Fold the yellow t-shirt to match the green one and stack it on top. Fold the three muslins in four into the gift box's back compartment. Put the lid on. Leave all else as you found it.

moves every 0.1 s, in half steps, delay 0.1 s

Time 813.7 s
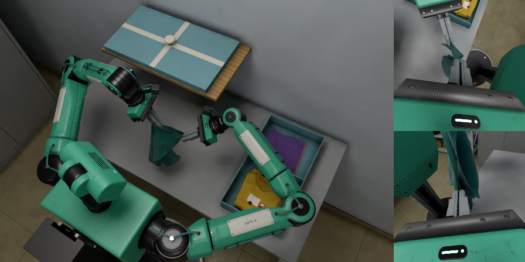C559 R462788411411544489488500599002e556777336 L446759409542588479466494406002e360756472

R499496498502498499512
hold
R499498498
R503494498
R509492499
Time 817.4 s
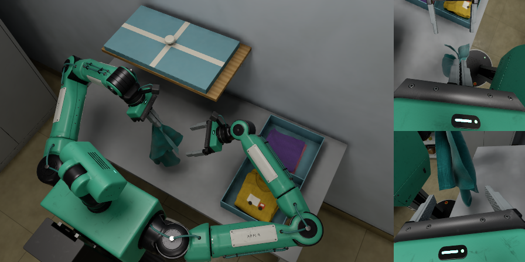C559 R469785405411545509514506599108e559776319 L446759409542588479466494406002e360756472

R477506493494510501500
R474510499
R474510503
R480508505
R488504503
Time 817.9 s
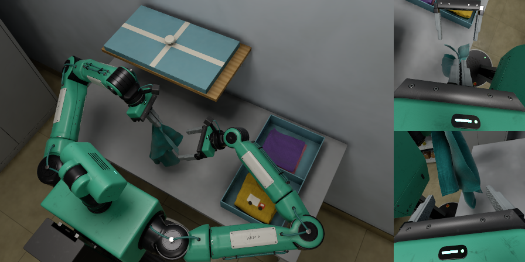C559 R463787404412545514521511597108e559775318 L446759409542588479466494406002e361756472

hold
hold
hold
R497498499
hold
hold
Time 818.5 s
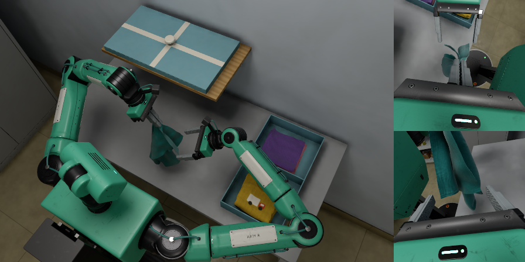C559 R462788404412545514521511597108e559775319 L446759409542588479466494406002e361756472

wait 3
R491502501498498501500
R485504502497496502497
R483506503497494502500
R483506503498494501500
R483506503498494501500
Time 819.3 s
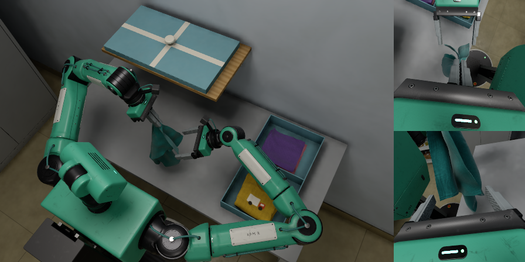C559 R460789405411544511518513597105e559776322 L446759409542588479466494406002e361756472

R485506502498494501497
R485506502497494499500
R485504502497496499500
R488502500498498501500
R495500499
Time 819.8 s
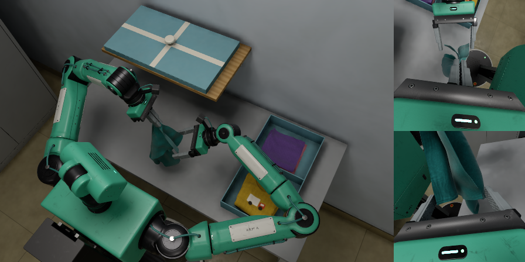C559 R456791406410544505513515598102e558777328 L446759409542588479466494406002e361756472

hold
R499498498500500500492
hold
R497498499500500500493
hold
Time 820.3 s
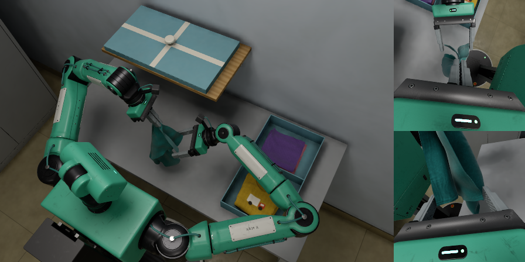C559 R456791406410544505513515598094e558778328 L446759409542588479466494406002e361756472

R497498499500500500493
R502498499
R503496498500500500492
R505496497
R508494498502500499490
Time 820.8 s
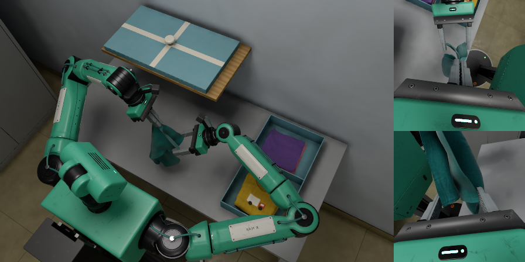C559 R456791406410543505513516598072e558778328 L446759409542588479466494406002e361756472

R508494498502500499491
R508494498500500500492
R506494499e500490500
R506494499500500500490e500490500
R506494499500500500492e500498500
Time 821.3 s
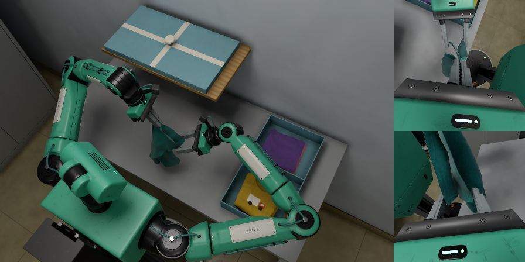C559 R459790406410543505513515598054e558777326 L446759409542588479466494406002e361756472

R503496498
R502496499
hold
hold
hold
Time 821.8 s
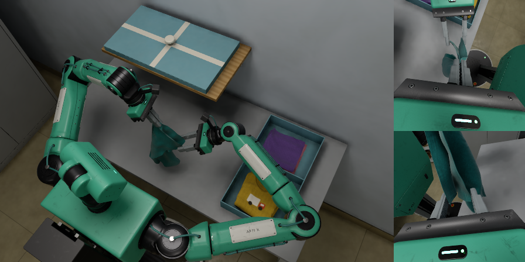C559 R460789406410543505513515598046e558776325 L446759409542588479466494406002e361756472

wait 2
R500498496499500498492
R500496493499500498490
R499496491500500500493
R499496491500500500490
R500496493
R501496495502500499490
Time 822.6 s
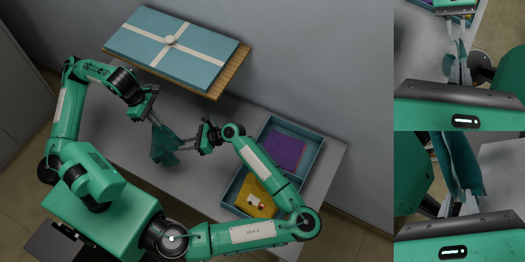C559 R461788404410544505513516598026e559776324 L446759409542588479466494406002e361756472

R499496494500500500490
R499496494500500500497
R499498494
hold
hold
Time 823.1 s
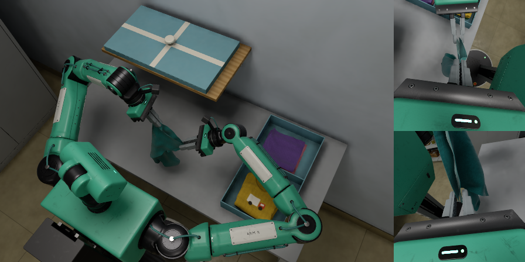C559 R461788403410544505513515598013e559776322 L446759409542588479466494406002e361756472

hold
hold
hold
R497498499500500500494
R497498499500500500494
R497498499500500500494
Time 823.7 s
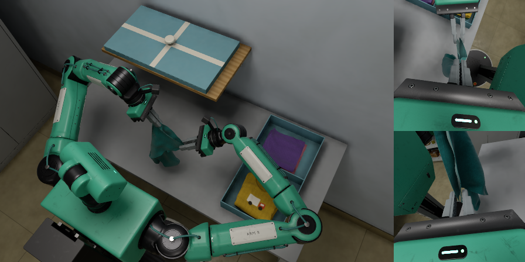C559 R461788403410544505513515598012e559776322 L446759409542588479466494406002e361756472

hold
R498498497500500500495
hold
hold
hold
